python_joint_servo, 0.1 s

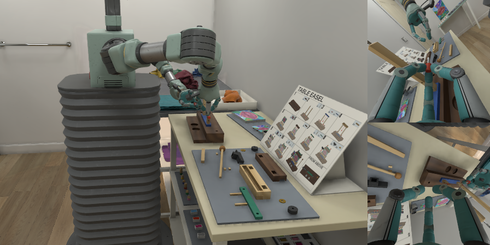R joints 110 52 -121 131 104 -48 8, 401 -132 186, 11 48 -87, 17 85 49, 20, tips 0 -18 146, 15 9 146, -16 9 147. L joints 67 58 -114 116 -132 -35 -82, 387 76 152, 20 -98 -4, -95 -19 -25, 7, tips 0 12 146, 12 -7 146, -8 -5 146. Torso joints 390. Base. Camera 98 -1361 571, 15 93 -33, 99 -16 2
right.servo_j([1.923, 0.916, -2.112, 2.283, 1.807, -0.843, 0.147])
right.gripper.move(0.020)
right.move_thumb(0.000, -0.018, 0.146)
right.move_index(0.015, 0.009, 0.146)
right.move_middle(-0.016, 0.009, 0.147)
left.servo_j([1.174, 1.019, -1.988, 2.025, -2.296, -0.610, -1.427])
left.gripper.move(0.007)
left.move_thumb(0.000, 0.012, 0.146)
left.move_index(0.012, -0.007, 0.146)
left.move_middle(-0.008, -0.005, 0.146)
torso.move(0.390)
base.move(0.000, 0.000, 0.000)

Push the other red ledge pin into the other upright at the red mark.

right.servo_j([1.817, 0.587, -2.194, 2.265, 1.341, -1.067, 0.678])
right.move_thumb(0.000, -0.017, 0.147)
right.move_middle(-0.016, 0.010, 0.146)
left.servo_j([1.288, 1.166, -2.116, 1.942, -2.465, -0.742, -1.284])
left.gripper.move(0.011)
left.move_thumb(0.001, -0.008, 0.134)
left.move_index(-0.013, 0.009, 0.127)
left.move_middle(0.014, 0.009, 0.128)
